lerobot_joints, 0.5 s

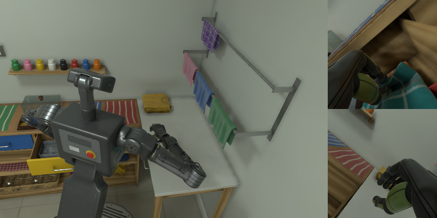R joints -3 68 -27 125 50 -7 5, 413 -186 311, 44 39 -81, 60 54 59, 23, tips 15 28 125, 21 66 125, 4 66 125, -13 66 122, -28 69 110. L joints 30 55 -100 97 -31 -73 134, 367 352 61, 34 17 -93, -83 -40 -38, 0, tips 15 -30 124, 22 -45 124, 4 -46 125, -13 -47 122, -28 -49 109. Torso joints 471. Base. Camera -687 -506 1383, 77 19 -60, 30 -95 10
{"right_j1.pos": -3.2, "right_j2.pos": 68.4, "right_j3.pos": -26.7, "right_j4.pos": 124.5, "right_j5.pos": 50.2, "right_j6.pos": -6.7, "right_j7.pos": 4.5, "right_grip.pos": 24, "right_thumb_x.pos": 15.0, "right_thumb_y.pos": 27.6, "right_thumb_z.pos": 124.5, "right_index_x.pos": 21.1, "right_index_y.pos": 65.8, "right_index_z.pos": 125.0, "right_middle_x.pos": 3.9, "right_middle_y.pos": 66.2, "right_middle_z.pos": 125.2, "right_ring_x.pos": -12.9, "right_ring_y.pos": 66.5, "right_ring_z.pos": 121.8, "right_little_x.pos": -27.7, "right_little_y.pos": 69.0, "right_little_z.pos": 109.5, "left_j1.pos": 30.2, "left_j2.pos": 55.3, "left_j3.pos": -99.9, "left_j4.pos": 97.1, "left_j5.pos": -30.5, "left_j6.pos": -73.0, "left_j7.pos": 133.6, "left_grip.pos": 0, "left_thumb_x.pos": 15.5, "left_thumb_y.pos": -30.5, "left_thumb_z.pos": 123.8, "left_index_x.pos": 21.7, "left_index_y.pos": -45.0, "left_index_z.pos": 123.8, "left_middle_x.pos": 4.2, "left_middle_y.pos": -45.7, "left_middle_z.pos": 124.9, "left_ring_x.pos": -12.9, "left_ring_y.pos": -47.1, "left_ring_z.pos": 122.0, "left_little_x.pos": -27.9, "left_little_y.pos": -48.9, "left_little_z.pos": 109.3, "t1.pos": 470.9, "forward.pos": 0.0, "left.pos": 0.0, "turn_left.pos": 0.0}

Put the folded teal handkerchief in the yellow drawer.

{"right_j1.pos": -3.2, "right_j2.pos": 68.4, "right_j3.pos": -26.7, "right_j4.pos": 124.5, "right_j5.pos": 50.2, "right_j6.pos": -6.7, "right_j7.pos": 4.5, "right_grip.pos": 24, "right_thumb_x.pos": 15.2, "right_thumb_y.pos": 27.8, "right_thumb_z.pos": 124.6, "right_index_x.pos": 21.0, "right_index_y.pos": 65.5, "right_index_z.pos": 125.0, "right_middle_x.pos": 3.9, "right_middle_y.pos": 65.5, "right_middle_z.pos": 125.2, "right_ring_x.pos": -12.9, "right_ring_y.pos": 66.1, "right_ring_z.pos": 121.8, "right_little_x.pos": -27.7, "right_little_y.pos": 69.1, "right_little_z.pos": 109.6, "left_j1.pos": 30.5, "left_j2.pos": 54.4, "left_j3.pos": -99.4, "left_j4.pos": 94.2, "left_j5.pos": -29.4, "left_j6.pos": -70.0, "left_j7.pos": 133.8, "left_grip.pos": 0, "left_thumb_x.pos": 17.5, "left_thumb_y.pos": -50.8, "left_thumb_z.pos": 117.4, "left_index_x.pos": 19.4, "left_index_y.pos": -35.2, "left_index_z.pos": 119.8, "left_middle_x.pos": 4.4, "left_middle_y.pos": -41.0, "left_middle_z.pos": 122.8, "left_ring_x.pos": -12.9, "left_ring_y.pos": -47.0, "left_ring_z.pos": 122.0, "left_little_x.pos": -27.9, "left_little_y.pos": -48.9, "left_little_z.pos": 109.3, "t1.pos": 470.9, "forward.pos": 0.0, "left.pos": 0.0, "turn_left.pos": 0.0}
